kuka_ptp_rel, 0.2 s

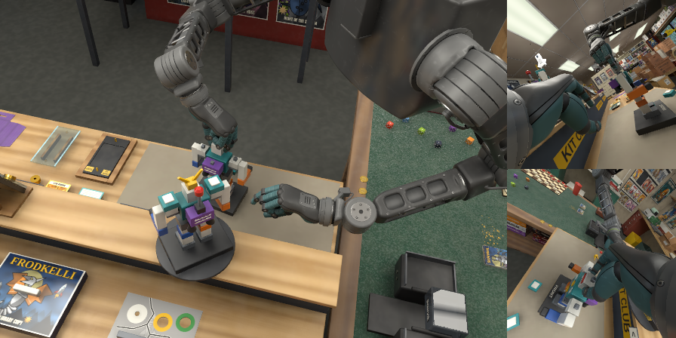R joints 43 43 -58 115 90 -85 -67, 358 -92 200, 4 -2 -100, -61 79 -4, 13, tips 17 27 124, 16 64 125, 7 45 63, -10 43 55. L joints -47 6 -9 125 106 -26 -113, 320 73 131, 62 -44 -65, -52 38 -76, 21, tips 14 -21 125, 15 -72 126, 6 -43 75, -10 -40 66. Torso joints 497. Base. Camera 659 606 979, -33 -57 -75, -90 44 6

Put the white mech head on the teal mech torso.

R: PTP_REL {A1 -0.06, A2 -0.30, A3 0.13, A4 -0.69, A5 0.87, A6 -0.23, A7 -2.06}
R: GRIP(0.0)
L: GRIP(21.3)
